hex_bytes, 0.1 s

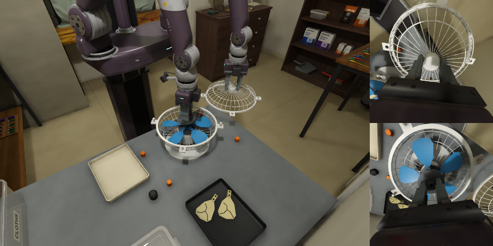R -1 471 559, -1 100 0, 33 0 94, 25. L 207 485 770, -1 100 0, 99 1 -11, 41. Base. Camera 632, -1 68 74, 100 2 0

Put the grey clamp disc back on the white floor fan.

7F9802823800800800FFF800800800800800800AB8800800800
